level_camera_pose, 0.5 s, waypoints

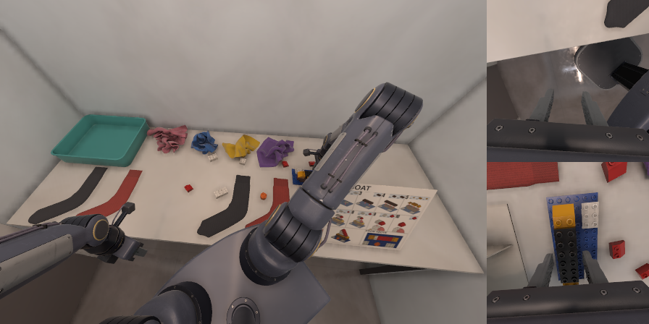R 358 733 451, 0 100 0, 9 0 100, 46. L -341 610 91, 0 100 0, 94 0 -35, 44. Base. Head -33 55. Camera 811, 0 82 58, 100 0 0
R589683363500600500509500600046 L415652273500600500594500465044 B500500500 E500500

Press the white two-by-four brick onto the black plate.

R582674362500600500506500600046
